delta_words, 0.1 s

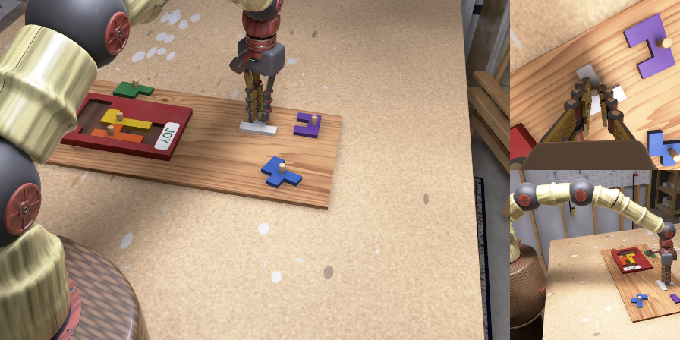R 63 817 1287, 6 99 8, 82 0 -57, 12. Base. Camera 864, 4 61 79, 100 -6 0

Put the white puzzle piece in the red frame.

R up 1 close 12 B500500500
